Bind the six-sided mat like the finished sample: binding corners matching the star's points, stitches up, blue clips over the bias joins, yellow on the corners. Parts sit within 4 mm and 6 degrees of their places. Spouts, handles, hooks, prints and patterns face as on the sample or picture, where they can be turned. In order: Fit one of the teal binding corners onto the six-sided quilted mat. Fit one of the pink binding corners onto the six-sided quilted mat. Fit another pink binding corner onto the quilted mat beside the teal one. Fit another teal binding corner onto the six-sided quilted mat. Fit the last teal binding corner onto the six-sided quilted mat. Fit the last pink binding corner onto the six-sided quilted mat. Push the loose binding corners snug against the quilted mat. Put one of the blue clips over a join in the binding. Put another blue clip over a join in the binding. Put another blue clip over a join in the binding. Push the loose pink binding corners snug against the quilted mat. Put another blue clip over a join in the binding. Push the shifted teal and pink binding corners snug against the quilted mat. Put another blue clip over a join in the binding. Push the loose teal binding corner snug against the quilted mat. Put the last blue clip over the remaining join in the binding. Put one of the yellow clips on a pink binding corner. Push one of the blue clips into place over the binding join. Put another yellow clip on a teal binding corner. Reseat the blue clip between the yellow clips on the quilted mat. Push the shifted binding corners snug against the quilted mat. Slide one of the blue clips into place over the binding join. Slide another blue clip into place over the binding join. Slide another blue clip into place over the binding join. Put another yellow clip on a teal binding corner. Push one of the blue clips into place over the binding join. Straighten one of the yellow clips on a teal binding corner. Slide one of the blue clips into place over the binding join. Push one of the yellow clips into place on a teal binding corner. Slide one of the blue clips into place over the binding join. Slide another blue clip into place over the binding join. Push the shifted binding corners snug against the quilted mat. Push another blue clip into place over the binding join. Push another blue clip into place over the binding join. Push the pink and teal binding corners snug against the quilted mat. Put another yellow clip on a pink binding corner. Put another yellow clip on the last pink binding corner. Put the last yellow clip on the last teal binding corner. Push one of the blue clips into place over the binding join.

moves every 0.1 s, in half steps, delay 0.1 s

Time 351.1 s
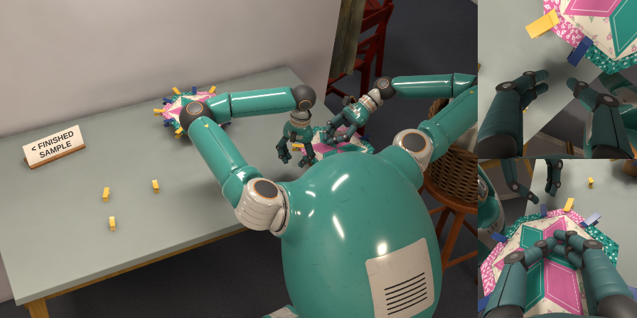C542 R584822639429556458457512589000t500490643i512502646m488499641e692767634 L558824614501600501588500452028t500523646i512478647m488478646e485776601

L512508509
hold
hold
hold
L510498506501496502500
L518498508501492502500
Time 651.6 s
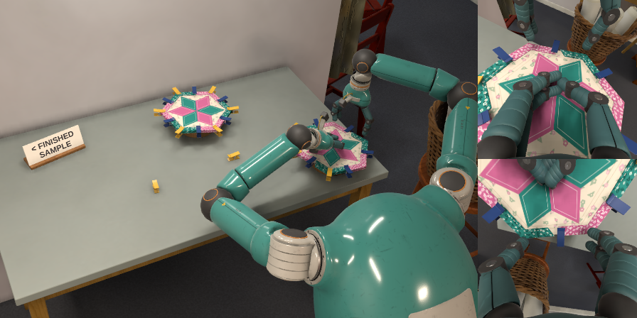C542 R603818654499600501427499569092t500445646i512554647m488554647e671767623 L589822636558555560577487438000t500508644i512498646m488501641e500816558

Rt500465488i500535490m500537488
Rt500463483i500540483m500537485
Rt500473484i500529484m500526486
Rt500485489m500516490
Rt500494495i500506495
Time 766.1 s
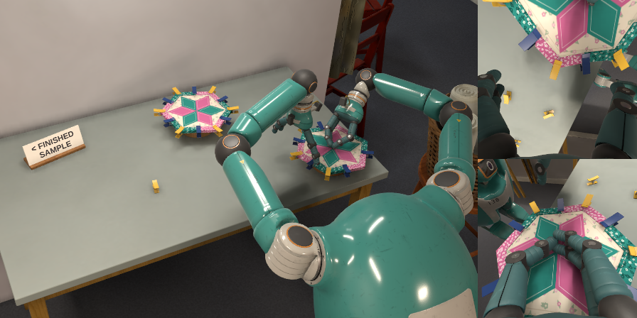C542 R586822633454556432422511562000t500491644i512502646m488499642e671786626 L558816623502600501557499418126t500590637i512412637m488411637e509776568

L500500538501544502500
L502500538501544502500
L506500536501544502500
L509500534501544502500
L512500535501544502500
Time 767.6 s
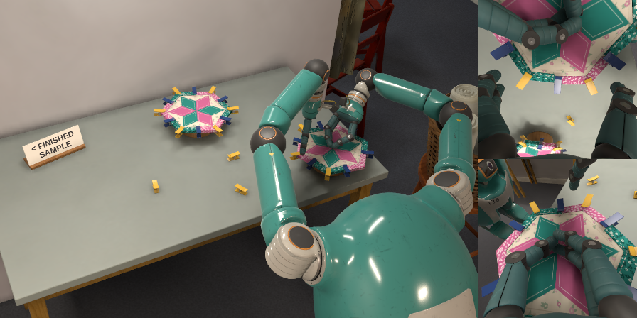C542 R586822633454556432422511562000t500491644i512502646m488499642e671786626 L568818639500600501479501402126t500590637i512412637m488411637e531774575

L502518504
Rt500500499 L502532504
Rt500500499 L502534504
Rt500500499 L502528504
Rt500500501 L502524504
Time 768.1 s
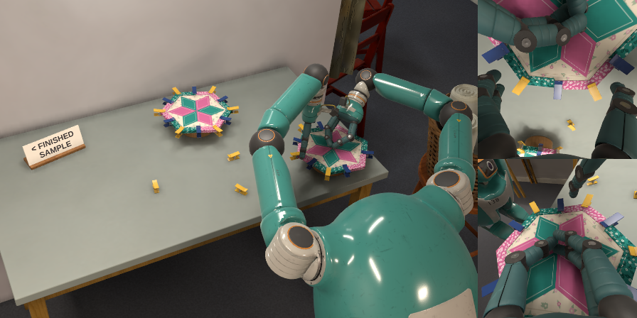C542 R586822633454556432422511562000t500491643i512501646m488499642e671786626 L568823639500600501479501402126t500590637i512412637m488411637e531777575

Rt500501501 L499520503
L499512503
Rt500501500 L499506503
hold
hold
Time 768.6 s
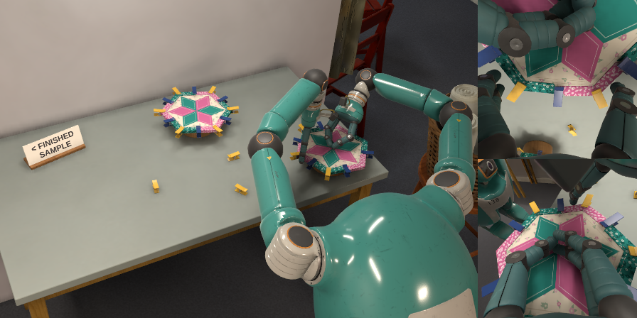C542 R586822633454556432422511562000t500491644i512502646m488499642e671786626 L568827639500600501479501402126t500590637i512412637m488411637e530779575

hold
L501500502t500491505i500503503m500507504
L502498504i500510507
L502498504t500492505m500506504
L502498504t500501500i500506504m500504503
L502498504t500502499i500504502m500504503
Li500500499m500505503
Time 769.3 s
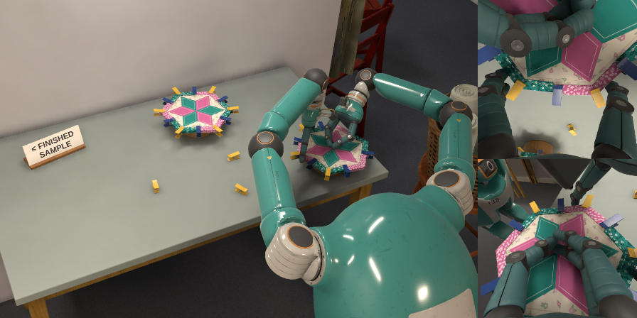C542 R586822633454556432422511562000t500491644i512502646m488499642e671786626 L568826639500600501479501402126t500584641i512420643m488417641e530779575

Lt500496502i500503501m500501500
Lt500492504i500505502m500503501
Lt500488506i500508504m500505502
Lt500490504
Lt500490504i500508503m500506502
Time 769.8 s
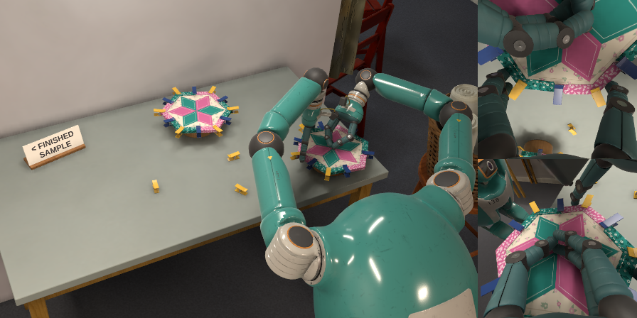C542 R586822633454556432422511562000t500491644i512502646m488499642e671786626 L568826639500600501479501402126t500583641i512422644m488421643e531779575

Lt500492503i500509503m500505502
Lt500491504i500511504m500506502
Lt500500501i500498500m500497500
Lm500496499
Li500497499m500495499
Lm500499499
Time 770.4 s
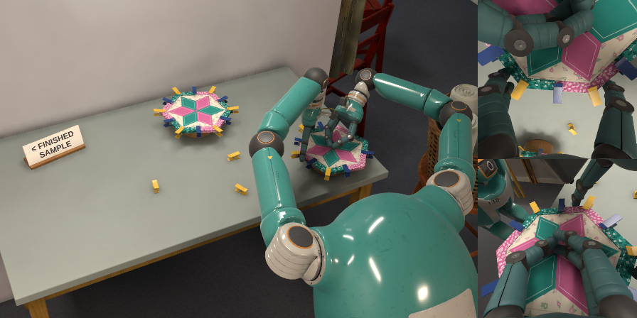C542 R586822634454556432422511562000t500491644i512502646m488499642e671786626 L568826639500600501479501402126t500581643i512421644m488421644e531779575

hold
Lt500498501i500501500m500501500
Lt500497501
hold
hold
Lt500497501
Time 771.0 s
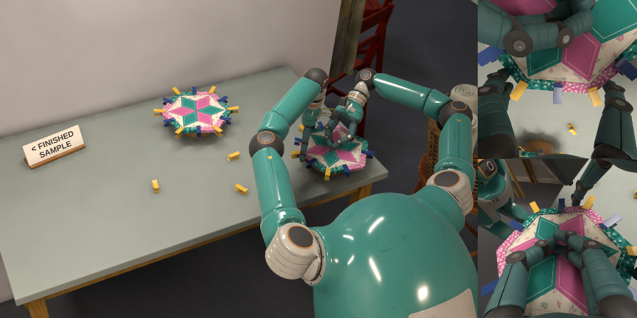C542 R586822634454556432422511562000t500491644i512502646m488499642e671786626 L568826639500600501479501402126t500580643i512421644m488422644e531779575

Lt500497502
Li500501501
Lt500496502
hold
Li500502501
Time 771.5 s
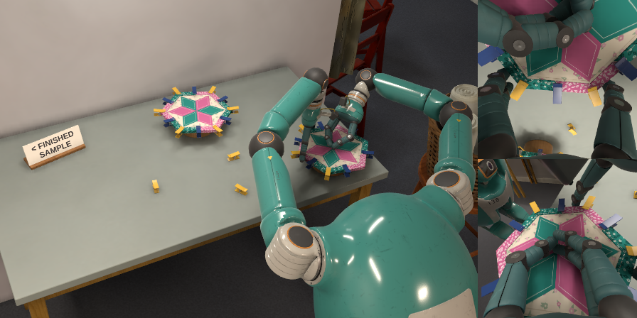C542 R586822634454556432422511562000t500491644i512502646m488499642e671786626 L568826639500600501479501402126t500580643i512421644m488422644e531779575

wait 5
Lt500496502i500502501
hold
Li500503500
hold
hold
Li500502501
L502502504
Lt500495501
hold
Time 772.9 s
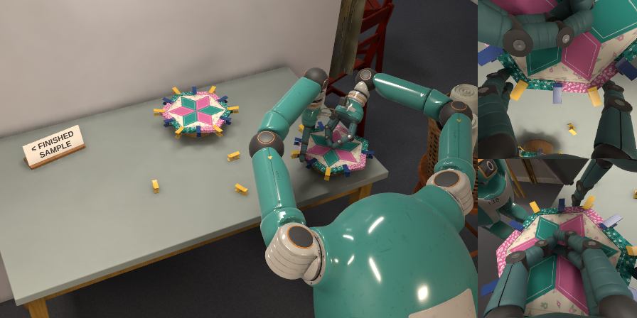C542 R586822634454556432422511562000t500491644i512502646m488499642e671786626 L568826639500600501479501402126t500580643i512422644m488422644e531779575

Rm500506504
hold
Lt500496502
hold
Lt500496503i500502502
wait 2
Lt500495502
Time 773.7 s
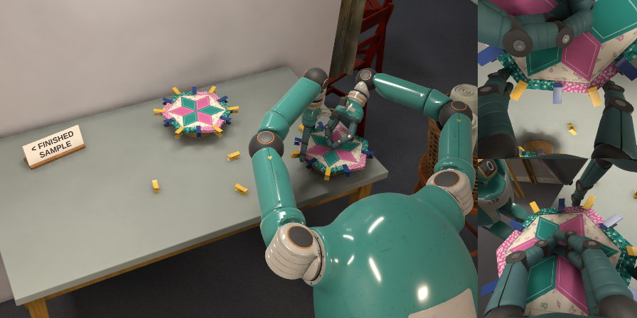C542 R586822634454556432422511562000t500491644i512502646m488499642e671786626 L568826639500600501479501402126t500579643i512422645m488422644e531779575

hold
hold
hold
Li500503500
hold
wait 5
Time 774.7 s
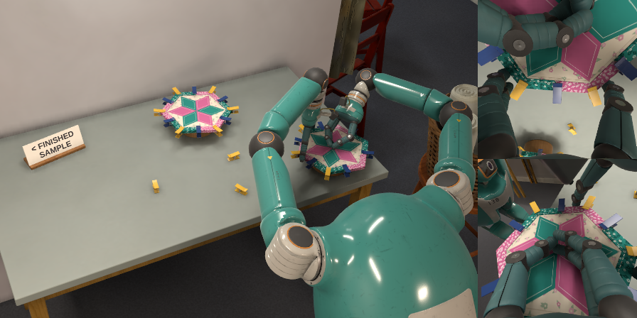C542 R586822634454556432422511562000t500491644i512502646m488499642e671786626 L568826639500600501479501402126t500579643i512422644m488422644e531779575

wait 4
Li500502502
hold
Lt500504496i500494496m500493495
Lt500506495i500491494m500492495
Lt500507495i500490493m500492495
Lt500505496i500494496
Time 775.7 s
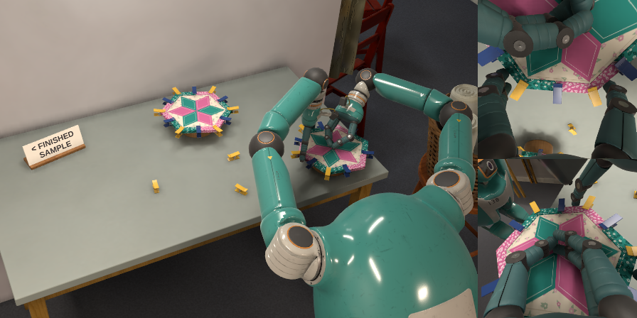C542 R586822634454556432422511562000t500491644i512502646m488499642e671786626 L568826639500600501479501402126t500583640i512417641m488416640e531779575

Lt500504499
Lt500503499
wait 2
L499498503
L499488503
L499474503
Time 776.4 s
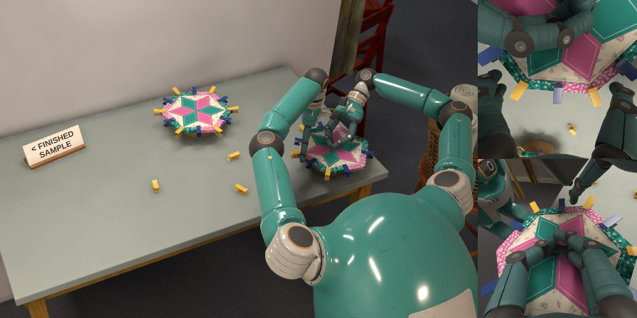C542 R586822634454556432422511562000t500491644i512502646m488499642e671786626 L568825639500600501479501402126t500588637i512413638m488413639e531778575

L496462505
L481456508
L463456511
L459466513
L475484509
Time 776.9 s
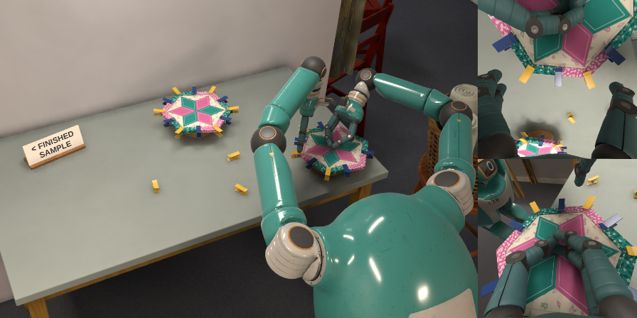C542 R586822634453556432422511562000t500491644i512502646m488499642e671786626 L564816640500600501479501402126t500588637i512413638m488413639e531773575

Rm500506504 L494498506
hold
hold
R507502501 L501502502
R507476501
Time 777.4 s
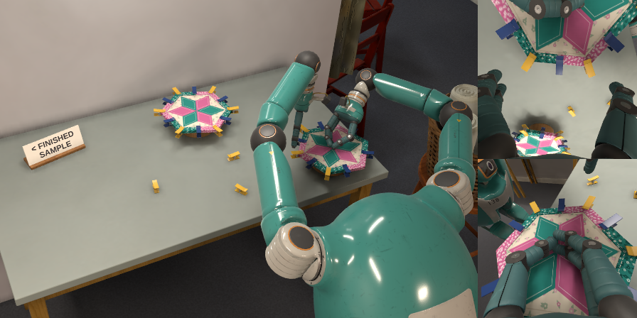C542 R586822634454556432422511562000t500491644i512502646m488499642e671786626 L561813641500600501479501402126t500588637i512413638m488413639e531772575

R504452500t500501500
R500440500t500506498i500497498m500498499
R499458498t500515492i500489494m500488494
Rt500524485i500482489m500481489
Rt500517490i500486492m500486493
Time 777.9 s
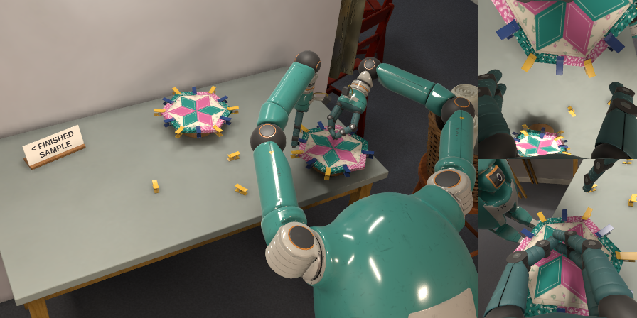C542 R587812633455557432423512562000t500495643i512501645m488501644e672782625 L561813641500600501479501402126t500588637i512413638m488413639e531772575

Rt500509495i500492496m500492497
Rt500502499i500497499m500498500
Rt500496501i500502501m500503501
Rt500496501i500503501m500503501 Lt500498501i500502501m500501501
Lt500494504i500506504m500505504
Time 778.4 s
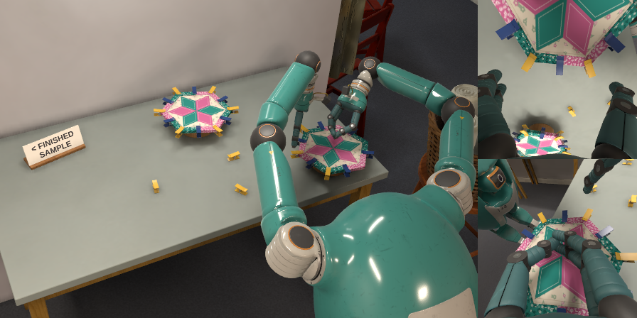C542 R587812634455557432422512562000t500494643i512501645m488502645e672782625 L561813642500600501479501402126t500588637i512413638m488413639e531772575

Lt500490507i500510507m500510507
Lt500489507i500512507m500512507
Ri500499500 Lt500491505
Ri500499500m500499500
Rt500501501
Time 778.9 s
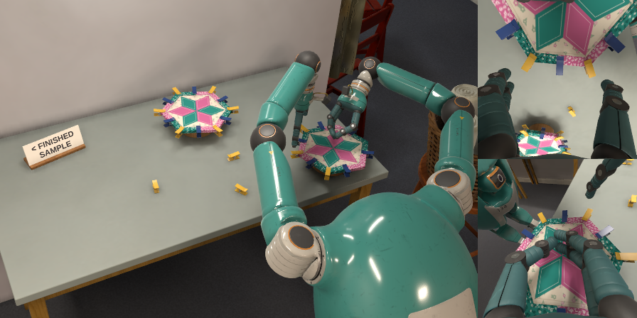C542 R587812634455557432422512562000t500492643i512503646m488504645e672782625 L561814642500600501479501402126t500577644i512424645m488424646e531772575

Li500501501
hold
Rt500510495i500492496m500492496
Rt500520489i500484492m500484492
Rt500523486i500481489m500481490
Rt500515491i500487493m500488494
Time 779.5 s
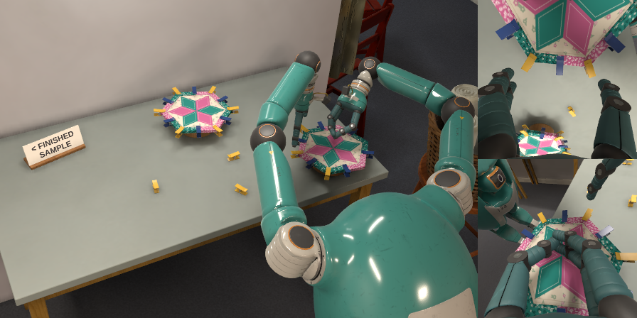C542 R587812634455557432422512562000t500496643i512500645m488500645e672782625 L561814642500600501479501402126t500575645i512426647m488426646e531772575

Rt500508496i500493497m500493497
Rt500501499i500499499m500499499
Rt500496501i500503501m500503501
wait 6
Ri500499500m500499500
hold
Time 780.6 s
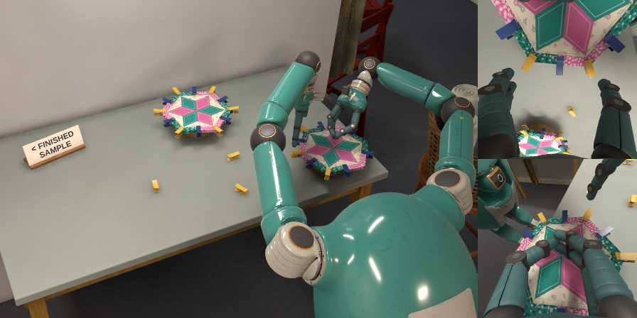C542 R587812634455557432422512562000t500493643i512502646m488503646e672782625 L561814642500600501479501402126t500575645i512426647m488426646e531772575

Rt500500501
hold
Rt500501500
R497498499 L499498498t500495500i500505500m500505500
R491494496505496502500t500495501i500506501m500506501 L493494490502496499500
R477488492514492504500t500487502i500515501m500514501 L484490479504490495500t500495500m500505500
R459482483523484508500t500484502i500518501m500518501 L469486460509484491500t500496500i500504500m500505500e403504475
R445478478531478511500i500515500m500515500 L458482439512478484500t500497500i500504500m500505500e372504458
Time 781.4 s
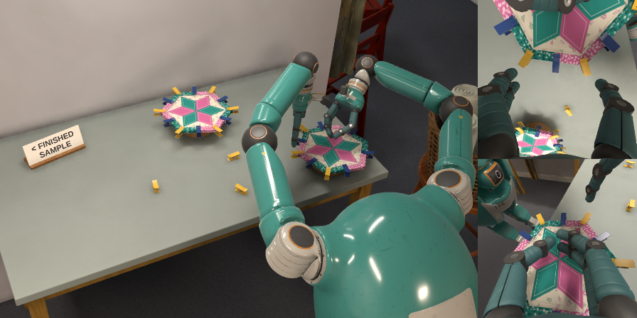C542 R584810632456561434420507559007t500486645i512510647m488509646e670781626 L559812639502600503484503401121t500569646i512431647m488431647e525772573

R430478472540472510500e449472507 L446482422515472481500t500497500i500504500m500505500
R424482468543468513500e439470508 L442482413514470479500t500497500i500504500m500504500
R419484469545464512500e426470506 L439486408513468475500i500504500m500504500
R417490468544460510500i500501500e417472502 L437490405513466473500t500497500i500504500m500504500
R413492465545456507500 L433492402512466471500t500497500i500504500m500504500
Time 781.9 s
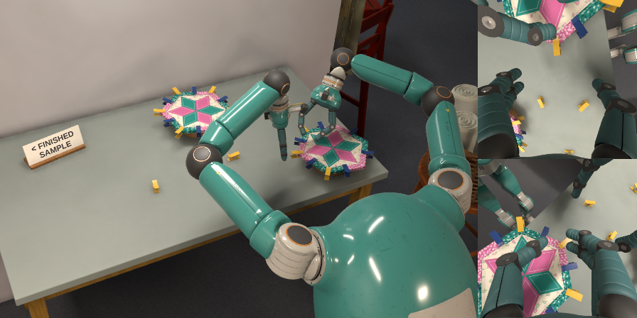C542 R565806625466579449407480531028t500477646i512521647m488521646e655775628 L544807618517596520513518402109t500565646i512438647m488438647e491776556

R414496463543456504500 L432494403511466469500t500497500i500504500m500504500
R415498464540454503500 L432498403510468467500t500497500i500504500m500504500
R415502464539452501500 L432500403509468466500t500497500i500504500m500505500
R416506466536452499500e394472464 L435502405509470466500t500497500i500504500m500505500
R417508465535452497500 L436506407507472467500t500497500i500504500m500505500
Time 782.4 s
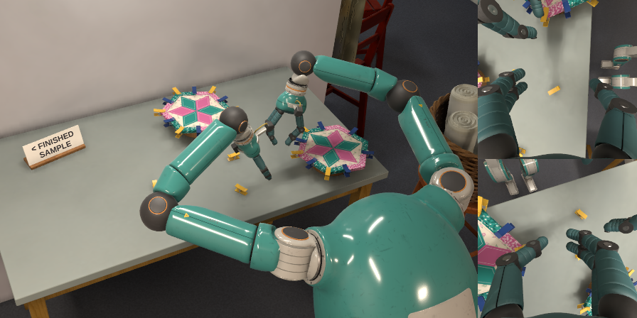C542 R540806615483595473406476475028t500477646i512522647m488521646e623767622 L525806590537584539550517415098t500559646i512444647m488445647e463781508

R427510469531458495500 L442508418503476469500t500497500i500504500m500505500
R436512473526462493500 L448508428503480471500t500497500i500504500m500505500
R443514479522464495500 L453508434505482475500t500496500i500504500m500505500e564386363
R446516479519466494500 L449510432504480473500t500496500i500504500m500505500e579388382
R448518480519470492500 L444512426503478469500t500496500i500504500m500505500e576424404
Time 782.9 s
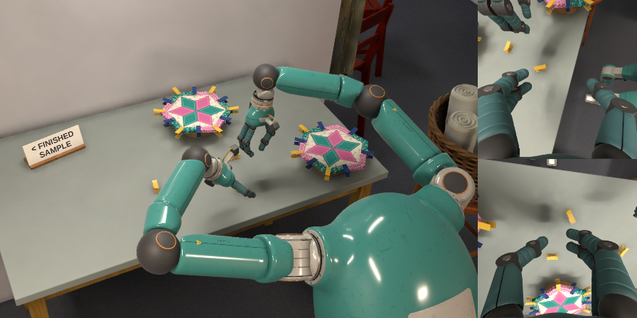C542 R523810609496600492421492439028t500477646i512522647m488521646e599764609 L511809570549571550568504427087t500555646i512449647m488452647e474758467

R458518482515476494500 L445516428502480470500t500496500i500504500m500505500e557464421
R470516487509484495500 L453518434504484473500t500496500i500504500m500505500e535506435
R484510495505490497500 L466518446501488477500t500496500i500505500m500505500e521528446
L477516462500492484500t500496500i500505500m500505500e510530463
L489514479500496491500t500496500i500505500m500505500e503520480
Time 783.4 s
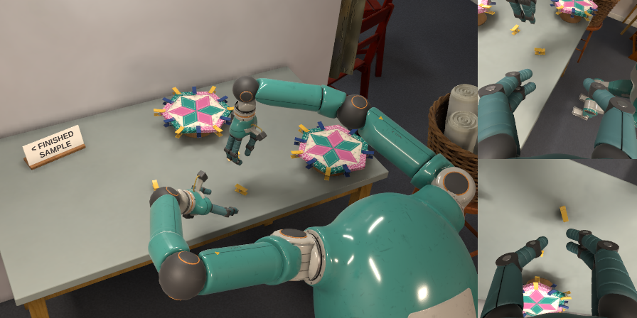C542 R516813606501600500431500428028t500477646i512522647m488521646e590765600 L500812555556558559577489438075t500549646i512455647m488459647e484757450

R500500500 L495508491498498496500t500496500i500505500m500505500
R500502500500500500500 Lt500496500i500505500m500505500
Lt500496500i500505500m500505500
Lt500496500i500505500m500505500
Lt500496500i500505500m500505500
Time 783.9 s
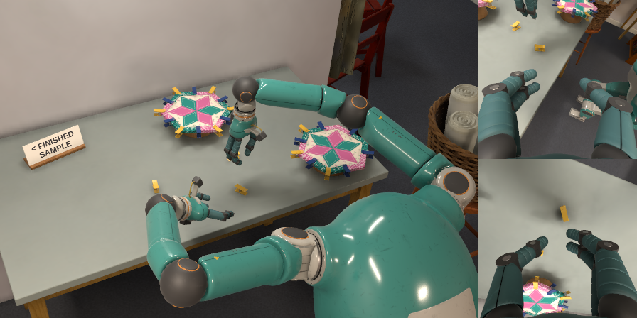C542 R516813606500600500431500428028t500477646i512522647m488521646e590765600 L500813553557558559578487438063t500543646i512462647m488466647e484758449

Lt500495500i500505500m500505500
L502498499t500495500i500505500m500505500
Lt500495500i500505500m500505500
Lt500495500i500505500m500505500
Lt500495500i500505500m500505500
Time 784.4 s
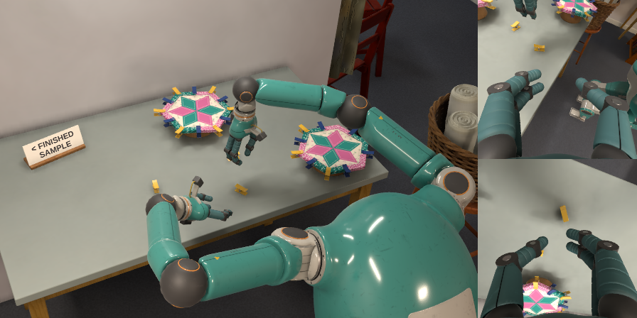C542 R516813606500600500431500428028t500477646i512522647m488521646e590765600 L500813553557558559578487438050t500537646i512468647m488472647e484758449

Lt500495500i500506500m500505500
Lt500494500i500506500m500505500
Lt500494500i500506500m500505500
Lt500494500i500506500m500505500 B501502500
Lt500494500i500506500m500505500 B502506500
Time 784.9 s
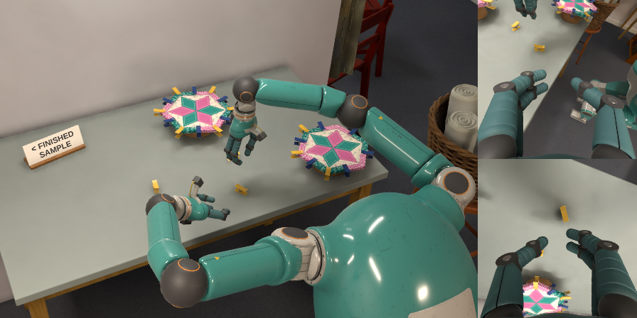C542 R516813606500600500431500428028t500477646i512522647m488521646e590765600 L500813553556558559578487438034t500529646i512477647m488479647e484758449

Lt500494500i500506500m500505500 B503512500
Lt500494500i500506500m500505500 B505517500
Lt500494500i500506500m500505500 B507521500
Lt500494500i500506500m500505500 B508525500
Lt500494500i500506500m500505500 B509528500
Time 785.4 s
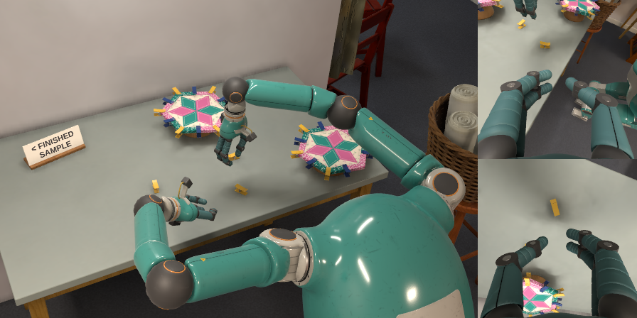C542 R508813605500600500431500428028t500477646i512522647m488521646e583765599 L492813552556558559578487438019t500521646i512484647m488486647e477758448

Lt500494500i500506500m500505500 B509531500
Lt500494500i500506500m500505500 B510534500
Lt500494500i500506500m500506500 B511536500
Lt500494500i500506500m500506500 B512537500
Lt500494500 B512538500
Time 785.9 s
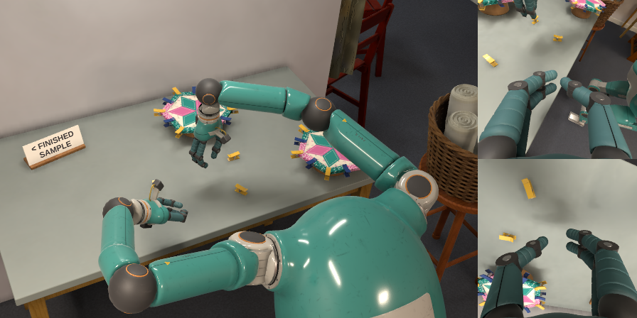C542 R487813601500600500431500428028t500477646i512522647m488521646e561765596 L471813549556558559578487438001t500511646i512493647m488494647e455758444

Lt500494500 B512538500
Lt500493497i500506498m500505498 B511537500
Lt500488494i500510495m500509495 B511535500
Lt500488493m500510495 B510533500
Lt500485492i500511494m500512494 B509530499
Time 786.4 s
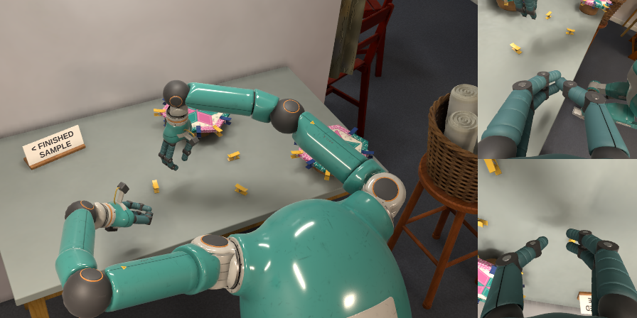C542 R467813598500600500431500428028t500477646i512522647m488521646e541765592 L451813545557558559578487438000t500505644i512498646m488498646e435758441

Lt500488493i500509495m500510495 B509528499
Lt500494497i500505498m500505498 B508524500
L500500500t500500501i500501500m500500501 B506520500
Lt500501500i500499500m500499500 B504515500
B503510500
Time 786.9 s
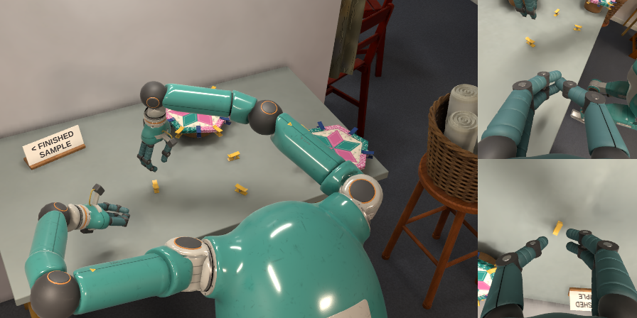C542 R455813596501600500431500428028t500477646i512522647m488521646e530765591 L439813544557558559577487438000t500505645i512498646m488497646e424758439

B502506500
Lt500498499
Li500501500m500501500
Lt500498500i500502500m500502500
hold
